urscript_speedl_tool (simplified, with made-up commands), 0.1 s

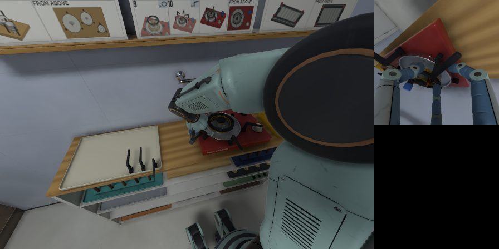R 81 464 427, 39 86 33, -69 3 73, 54, tips 0 -36 146, 30 18 146, -30 17 146. Base. Head -23 45. Camera 584, 0 71 71, 100 0 0

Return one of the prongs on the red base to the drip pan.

speedl(in_tool([0.000, 0.000, 0.000, 0.00, 0.00, 0.00]), a=5)
rq_move(171)
set_thumb([0.000, 0.011, -0.006])
set_index([0.000, 0.000, 0.000])
set_middle([0.000, 0.000, 0.000])
set_base([0.000, 0.000, 0.00])
set_head([0.00, 0.00])
